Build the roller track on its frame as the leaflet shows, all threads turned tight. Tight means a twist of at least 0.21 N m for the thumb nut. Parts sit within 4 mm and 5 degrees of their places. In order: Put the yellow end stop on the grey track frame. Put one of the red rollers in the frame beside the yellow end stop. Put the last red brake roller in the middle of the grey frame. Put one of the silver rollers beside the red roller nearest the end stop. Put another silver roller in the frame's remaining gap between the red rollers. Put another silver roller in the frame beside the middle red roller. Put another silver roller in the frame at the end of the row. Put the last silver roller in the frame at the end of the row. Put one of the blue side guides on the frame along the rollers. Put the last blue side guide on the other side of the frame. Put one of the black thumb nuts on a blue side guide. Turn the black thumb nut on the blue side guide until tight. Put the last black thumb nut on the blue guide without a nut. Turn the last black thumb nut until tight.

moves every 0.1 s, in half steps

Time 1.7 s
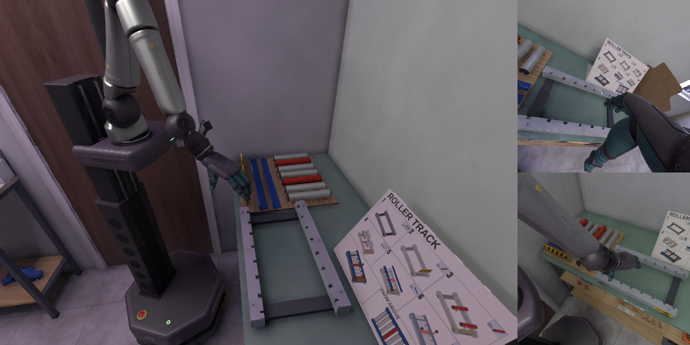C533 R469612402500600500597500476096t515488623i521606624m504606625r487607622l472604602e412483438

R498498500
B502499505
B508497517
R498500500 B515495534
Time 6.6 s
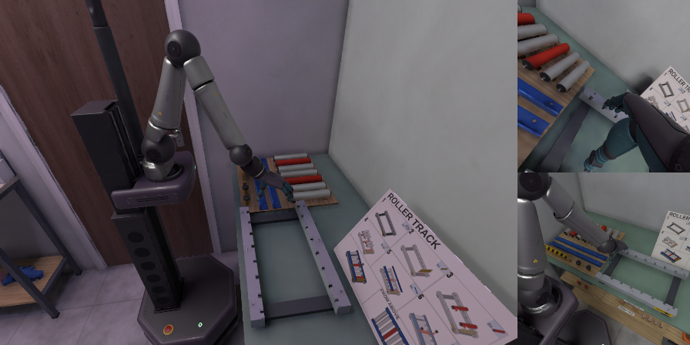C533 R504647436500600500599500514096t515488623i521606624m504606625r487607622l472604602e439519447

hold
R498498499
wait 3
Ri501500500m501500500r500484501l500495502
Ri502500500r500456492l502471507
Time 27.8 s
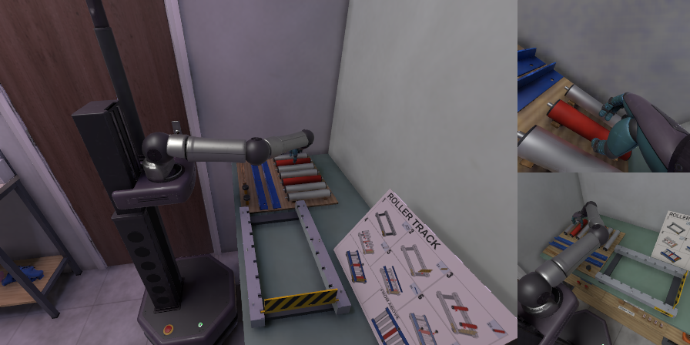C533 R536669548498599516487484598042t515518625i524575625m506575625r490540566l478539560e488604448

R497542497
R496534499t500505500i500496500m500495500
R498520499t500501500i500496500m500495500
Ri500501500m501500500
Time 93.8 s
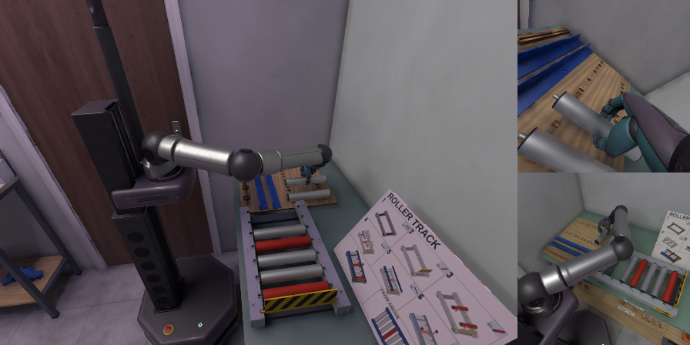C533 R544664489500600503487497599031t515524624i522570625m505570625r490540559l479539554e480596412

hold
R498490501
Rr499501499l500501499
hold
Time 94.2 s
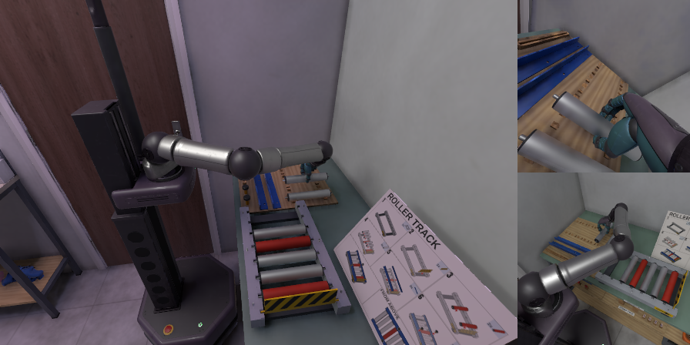C533 R544662489499600503486497599031t515524624i522570625m505570625r490541557l478541552e480594411

hold
R496482495r500501499
R492466488
R478452467
R460450441
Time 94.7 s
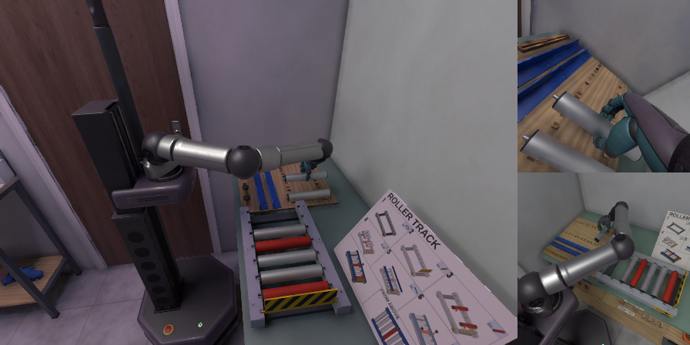C533 R543658488500600503486497599031t515524624i522570625m505570625r490542556l478541551e479592409

R447460415500498500500
R436476400e441482411
R432490393e432492407
R429496389499498502500
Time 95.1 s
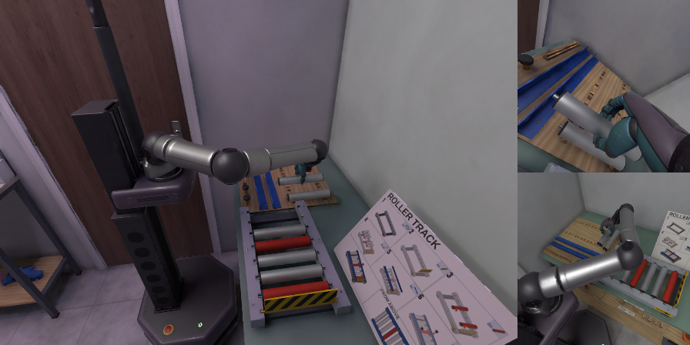C533 R535653475500600503486497599031t515524624i522570625m505570625r490542556l478541551e470587395

R429498389
R429498389
R429498389t504543481m500479492r500501500
R429498389e414494433
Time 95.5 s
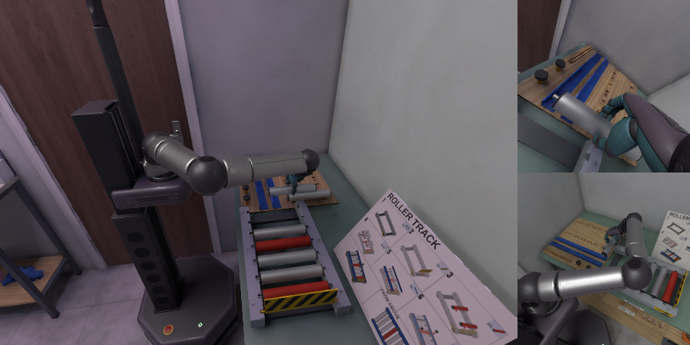C533 R522653454499600503485497599031t515524624i522570625m505570625r490542556l478541551e456585381

R427500390500498500500e413502438
R430504393
R434518402
R442534415499498502500
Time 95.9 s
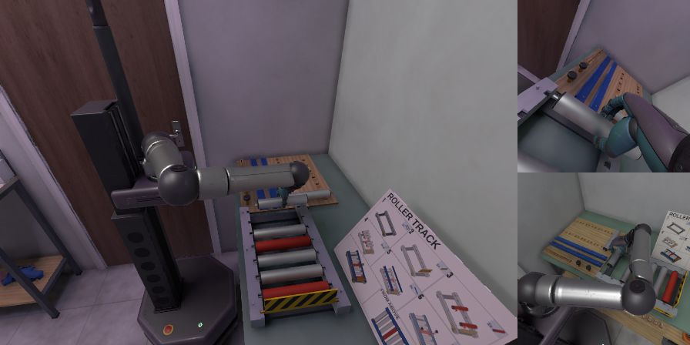C533 R512654438499600503484497599031t514524624i522570625m505570625r490543556l478541551e441586371

R461544443
R479546469
R491532490
hold
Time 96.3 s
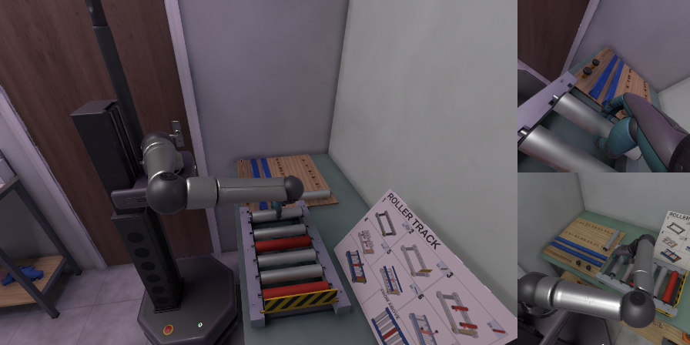C533 R506662429498600503484497599031t514524624i522570625m505570625r490543556l478541551e436589369

hold
R498498501
R498498501
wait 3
R499498502
hold
hold
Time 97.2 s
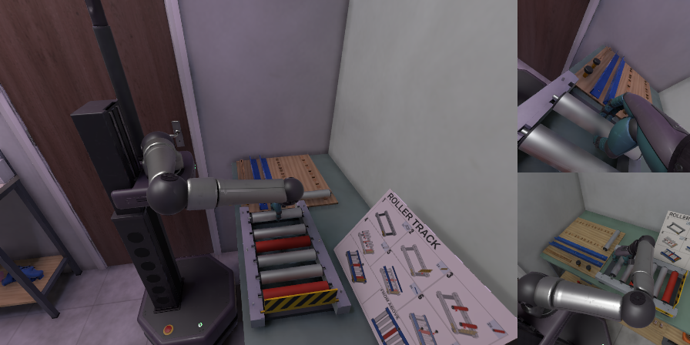C533 R506663429498600502484497599031t514524624i522570625m505570625r490543556l478541551e437589369

R497508503501502498500
R495518506501504496500
R495526504501504496500
R497528503e499522498
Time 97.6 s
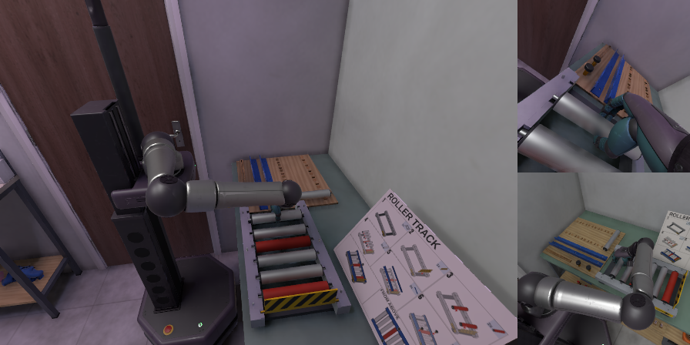C533 R506666429500600503485497599031t514524624i522570625m505570625r490543556l478541551e436590368

R499530502
R498526501
R498518501
hold
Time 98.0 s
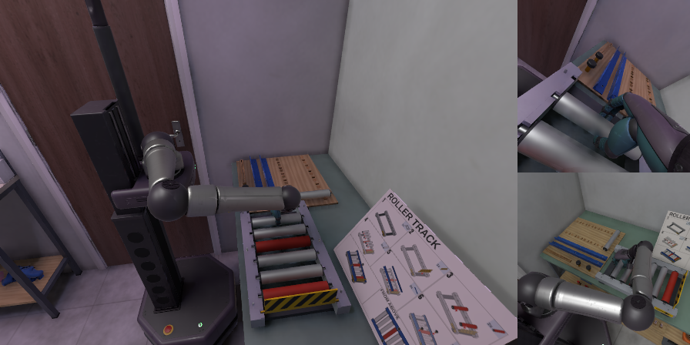C533 R506670429500600503485497599031t514524624i522570625m505570625r490543556l478541551e436593368

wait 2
Rt501523493i500488497m500489496
Rt499500500i500499500m500499500
Rt500498500i500502500m500502500
Rt500497500i499504500m500504500
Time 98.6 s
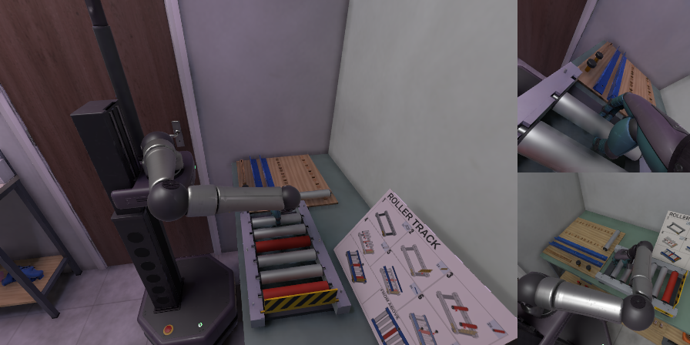C533 R506670429500600503486497599036t514520624i523572625m505572625r490543556l478541551e436594368

Rt500497500i499505500m500505500
Ri500503500m500503500
Rt500497500i501499500m500499500r500499502l500499501
Rt501500500m500499500r500498504l500499504
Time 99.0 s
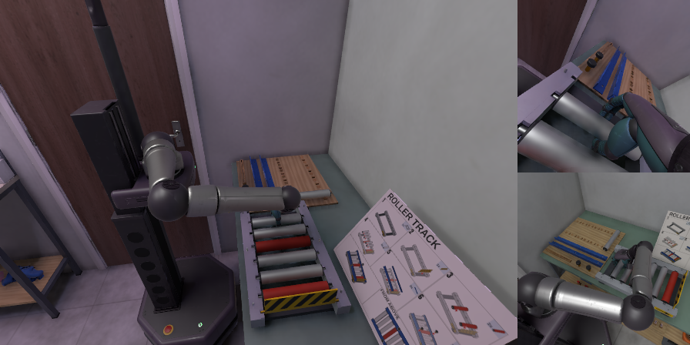C533 R506670429500600503485497599042t514517624i523574625m505574625r490542557l478541552e436594368

R496488501t501501500i501499500m501499500r500499503l500499503
R496470501t501502500r500499506l501499505
R504444507t500499500i500503500m501502500l501499504
R514420521r500499505l501499504
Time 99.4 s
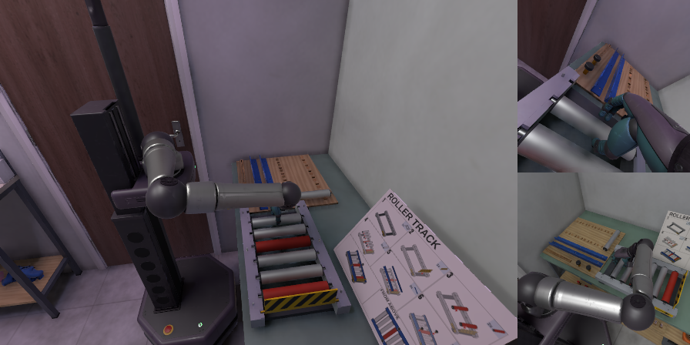C533 R506665429500600503486497599042t515518624i523575625m506575625r490541564l479539558e436591368

R535418542i500502500m500502500r500500502l500500502e533462520
R558434571500502500500r500500501e564478536
R576460591502502501500r500500501
R588482604
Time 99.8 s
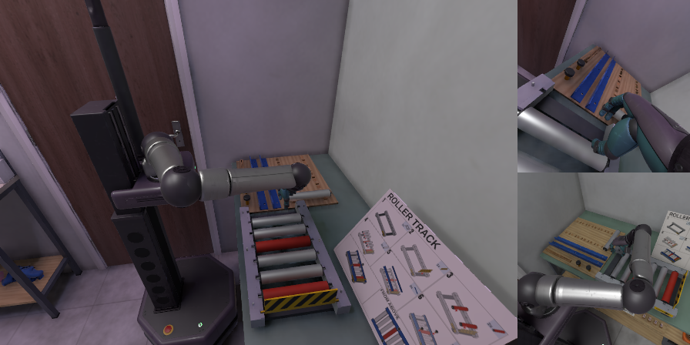C533 R516655441500600503486497599044t515517624i523576625m506576625r490540566l478539559e444587373

R591494607
R592498609
R592500609e598518588
R592504609e594524596
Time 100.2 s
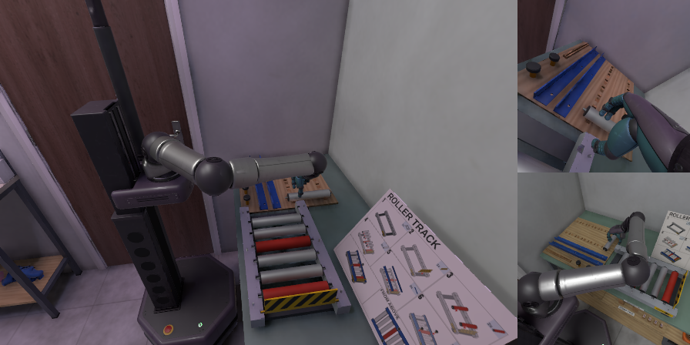C533 R532655458499600504486496599044t515517624i523576625m506576625r490540566l478539559e462588386

R588516604502502499500
R580534596
R561550574
R539558547
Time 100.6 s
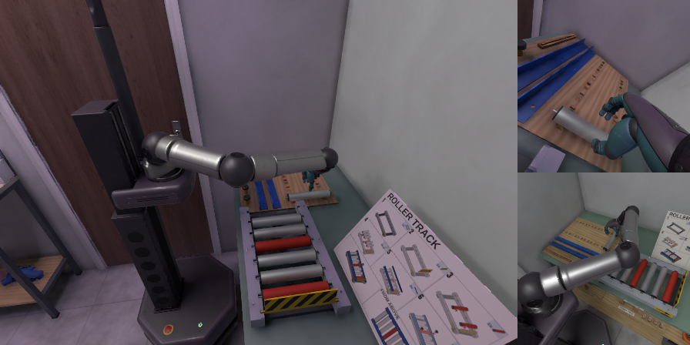C533 R545660473499600505487495599044t514517624i523576625m506576625r490540566l478539559e475594402

R517548522
R504530507
hold
hold
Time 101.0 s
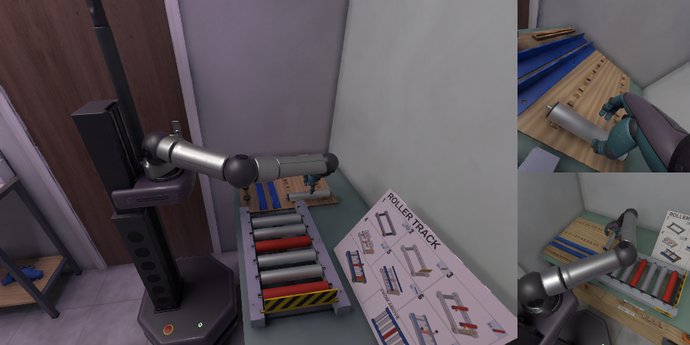C533 R546666475499600505487495599044t515517624i523576625m506576625r490540566l478539559e477597406

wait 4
R499496498
hold
hold
hold
R498510499
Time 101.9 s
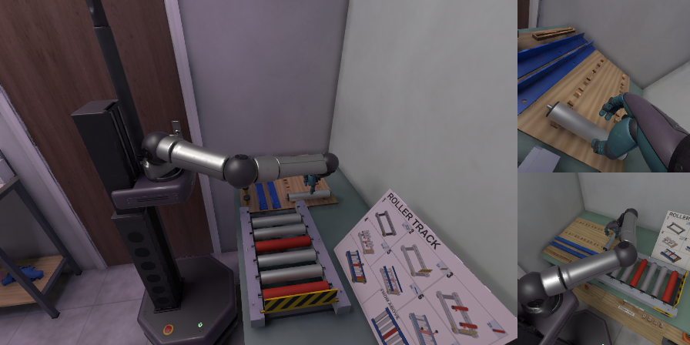C533 R546665475499600505487495599044t515517624i523576625m506576625r490540566l478539559e477597405

R498524499500498500500
R498540499
R498546499t500505500i500495500m500495500
R496544499
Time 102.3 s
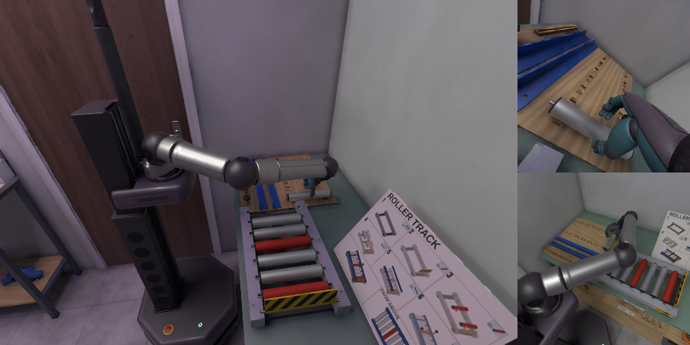C533 R546671475499600505486495599042t515518624i523575625m506575625r490540566l478539559e478600406

R496534499t500505500i500495500m500495500
R498520501t500504500i500495500m500495500
Rt501506499i500496499m500497499
Rt502524493i499489497m499489496r500500497l501500498
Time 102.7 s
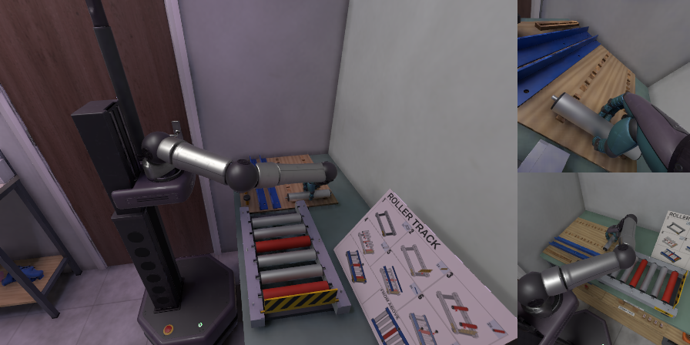C533 R546675475499600505486495599034t515521625i524570626m506571626r490540566l478539559e478602407

R498500501t504539485i498482494m499482493
R498488501t505543481i498479493m499480491r500500497l501500497e500500500
R498472501i497477493m499478491r500500497e496492495
R498448501r500500497l500500498e498478494
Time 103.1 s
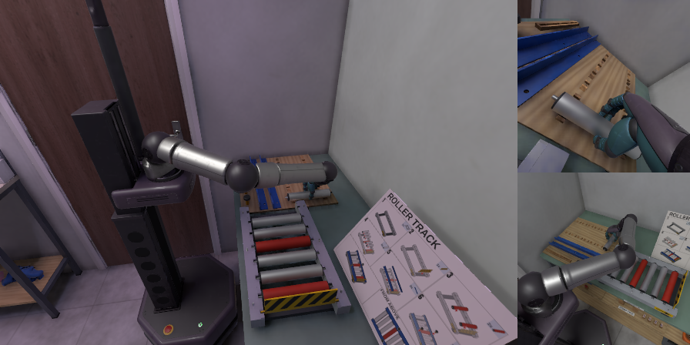C533 R546674475499600505486495599031t515524624i524570625m506570625r490540562l479539556e478602407

R498432499r500500497l500500498e498470492
R498430499t505542481r500500497l500501498e498466492
R498442499
R498462501r500501497l500501498
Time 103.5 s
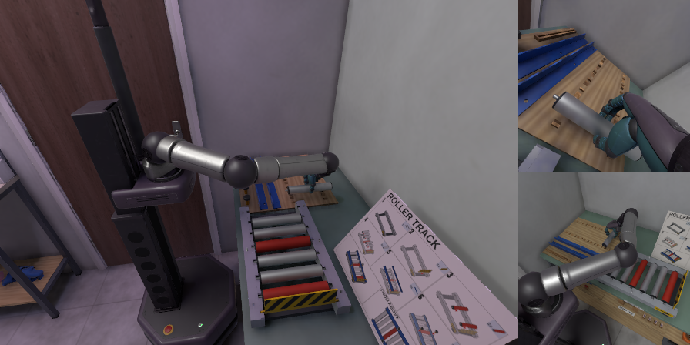C533 R546664474499600505486495599031t515524624i523570625m505570625r490540559l479540554e477597405

hold
R498490501
Rr499501499l500501499
hold
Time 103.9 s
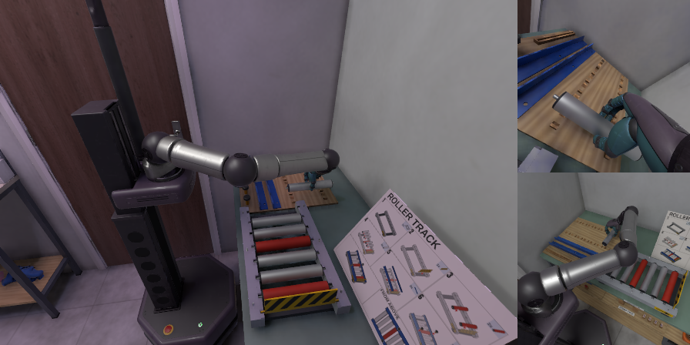C533 R546662475499600505486495599031t515524624i523570625m505570625r490541557l478541552e477596405

hold
R495482497r500502499l500500499
R487466491
R464452475
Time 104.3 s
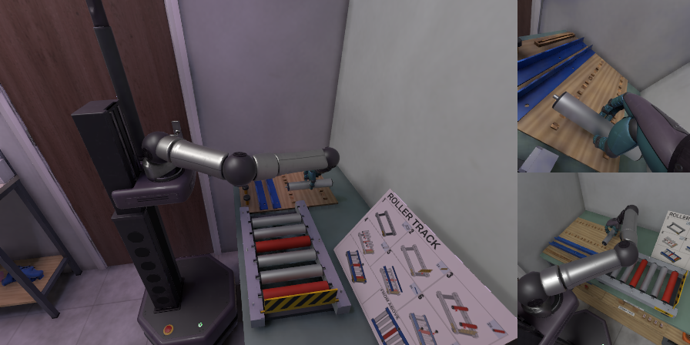C533 R545659474499600505486495599031t515524624i523570625m505570625r490543556l478542551e476595404

R438450458500498500500
R413462438
R400476427499498502500e424472409
R392490423e418480411
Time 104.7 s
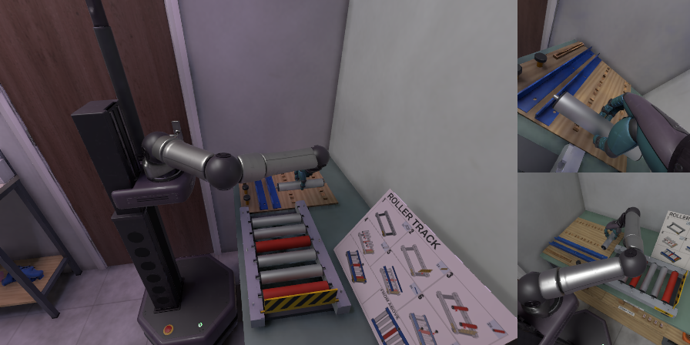C533 R532653464499600504486496599031t515524624i523570625m505570625r490543556l478542551e467588392

R390496421499498502500e411482415
R390500421499498502500e406484421
R391504423e404486428
R399516429499498502500e409498437
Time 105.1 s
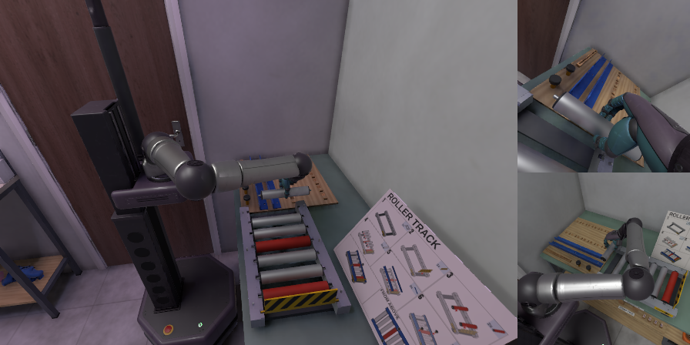C533 R514654451498600503485496599031t515524624i523570625m505570625r490543556l478542551e452585378

R410532439t504542481i498476492e421506450
R438544458
R464546477
R485534492
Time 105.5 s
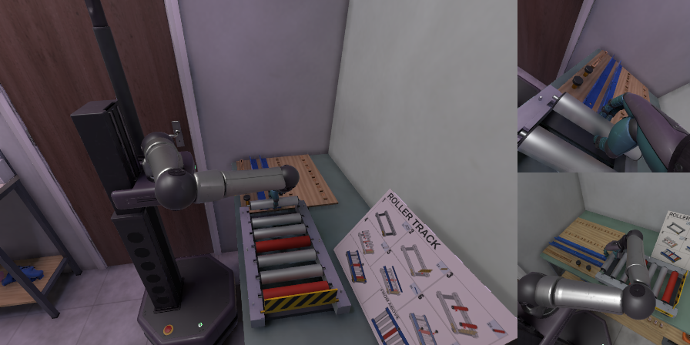C533 R504661444497600503484496599031t514524624i523570625m505570625r490543556l478542551e441587371

hold
hold
hold
hold
R499508502498500499500
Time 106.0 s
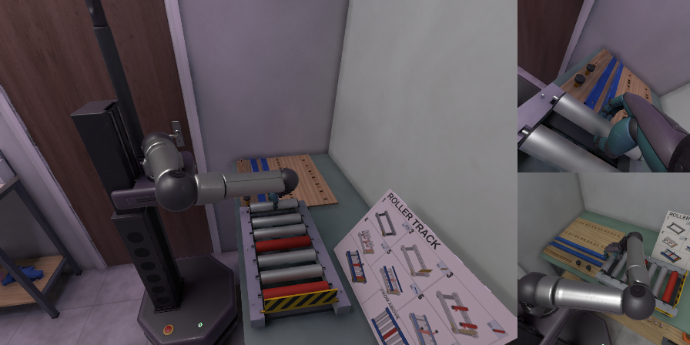C533 R504663443497600503484496599031t514524624i523570625m505570625r490543556l478542551e441588371

R497518503498502499500
R497526503
R497528503
R498528501
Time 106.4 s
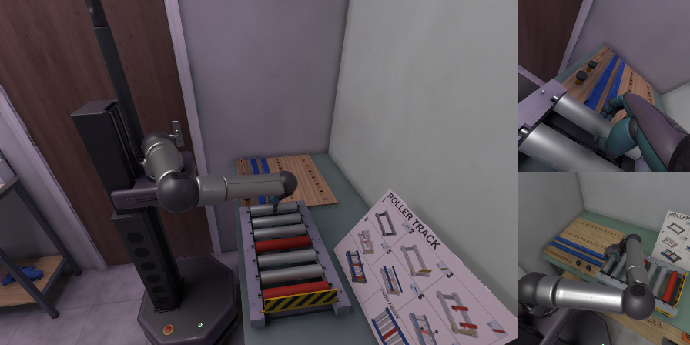C533 R504667444498600502485497599031t514524624i523570625m505570625r490543556l478542551e442590371

R498524501
R498516501
hold
hold
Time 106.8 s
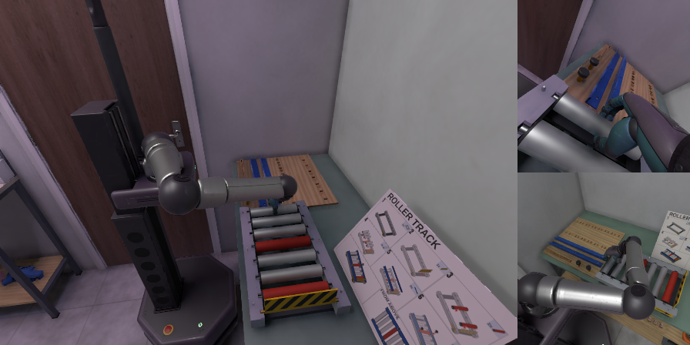C533 R504670444498600502485497599031t514524624i523570625m505570625r490543556l478542551e442591371

hold
R498500501t501523493i499488497m500489496
Rt501500500i500499500m500499500
Rt500498500i500502500m500502500
Rt500497500i500504500m500504500
Rt500495500i500505500m500505500r500499502l500499501
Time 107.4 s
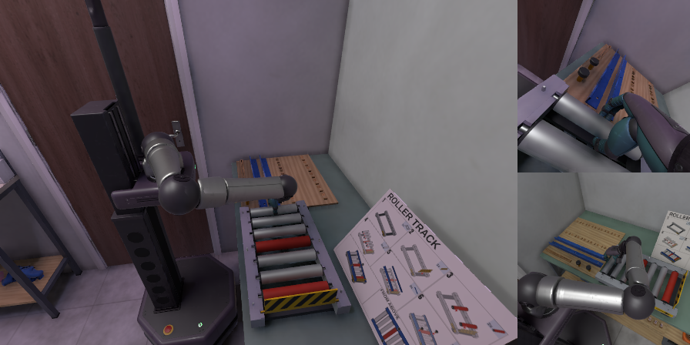C533 R504670444498600502485498599038t514520624i523574626m505574625r490543556l478541551e442591371

Rt501496500r500496504l501497503
Rt501499500i501499500m501499500r500499505l501498505
Rt501502500r500499503
R498488501r500501504
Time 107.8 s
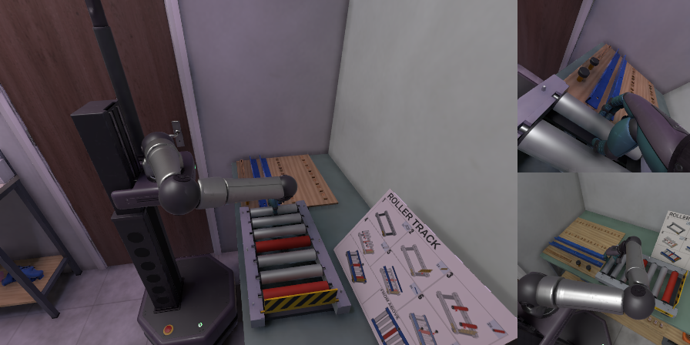C533 R504670444498600502485497599041t515518624i524574626m506574625r490541561l478539555e442591371

R498470501l500500502
R498444509500506500500r500500503e489472497
R496420524500514500500r500500502l500500502e484460496
R492416552502534499500t500505500i500494500m500495500r500499503l501500503e481442499
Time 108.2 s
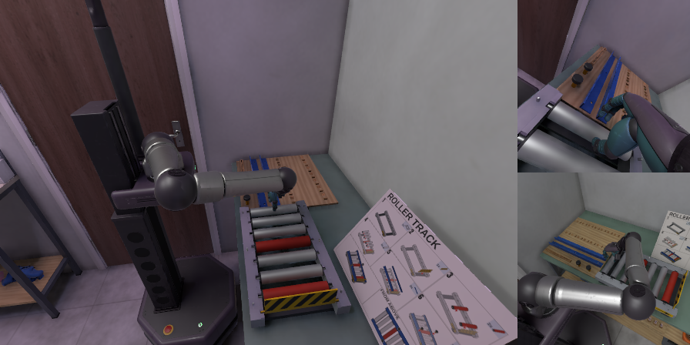C533 R504661446498600502490498599039t515520624i524573626m506573625r490541565l478539558e441587371

R488434589504556499500r500499502e485424506
R486462617504576499500i500494500m500495500e501398525
R484482634504586499500t500504500i500496500m500496500e525362559
R485492627504582499500t500504500m500497500
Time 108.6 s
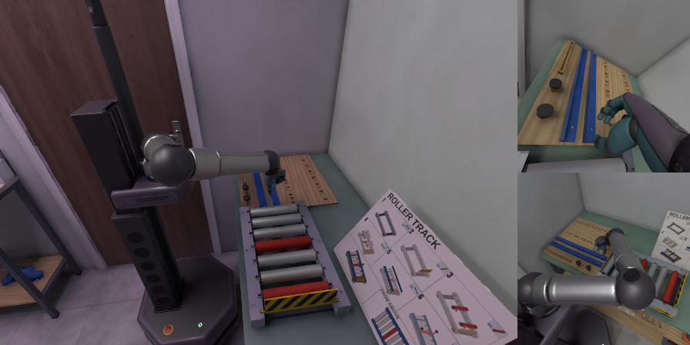C533 R502655464499600503531497595026t515525624i524566626m506567625r490540566l479539560e441572375

R485496606505568496500t500501500m500499500
R485500585505554496500t500506499i500497499m500497499r500500499l500500499
R486500573503546497500t499500500i500500499m500499500r500500499
R488498568503542497500t500501500i500501500r499500500
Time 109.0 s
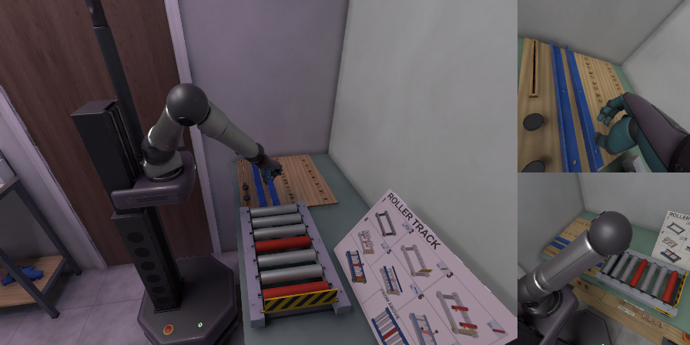C533 R500656479501600505559495581021t515529624i524564625m506565625r490540566l479539559e449544399

R492494565503544495500r500500501
R495492564503544495500l500500501e502414716
R497492563500546494500e493442693
R498494565501546496500
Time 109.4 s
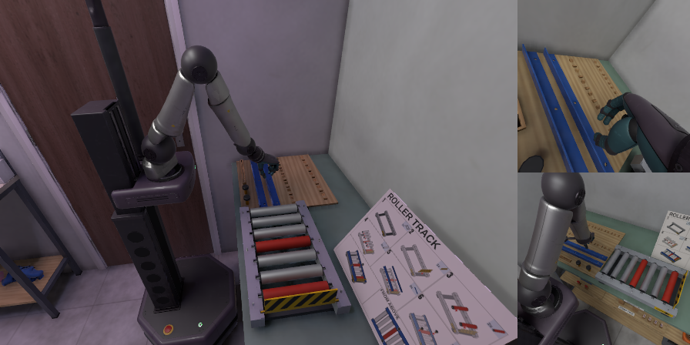C533 R499655490505600506577493563022t515528624i524566625m506565625r490540567l478539560e452528434

R495498570499548496500e482478663
R493502577499554496500e476490661
R489508584499556496500e470502663
R488528589499560496500e475522667
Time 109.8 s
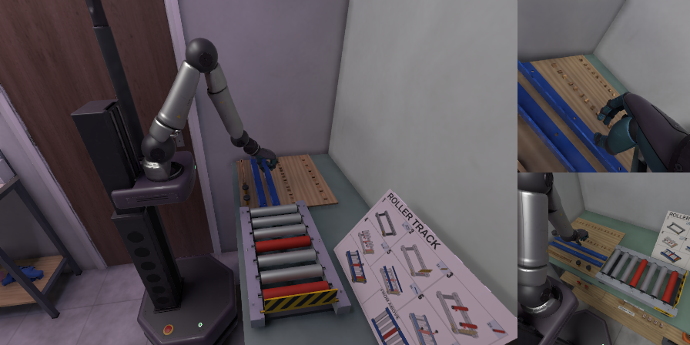C533 R499656503508600504592491537022t515528624i524566625m506565625r490540567l478539560e449525460

R486550589499558496500e487544666
R486564568497546497500e505556632
R488562539e519554586
R491544513e519538544
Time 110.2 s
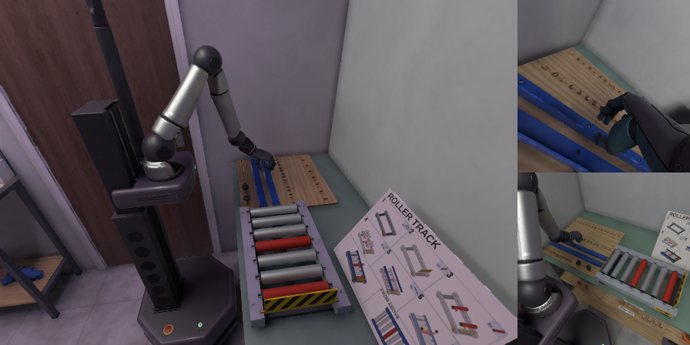C533 R497664513510599501598490515022t515528624i524566625m506565625r490540567l478539560e448532482

R496522501500504500500
hold
R498502501
hold
